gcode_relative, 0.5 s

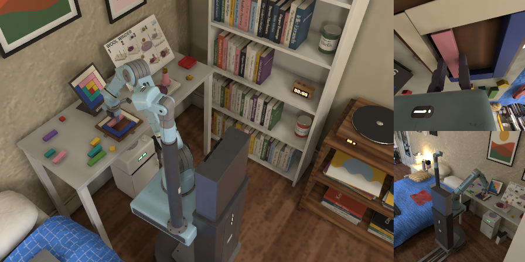R 555 -140 29, 1 0 -100, -100 7 -1, 24. Base. Camera -537 758 1393, 37 -57 -73, -84 -54 -1

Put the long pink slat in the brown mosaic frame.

G91 G1 X0.0 Y0.0 Z-2.4 A0.0 B0.0 C0.0 S39.3
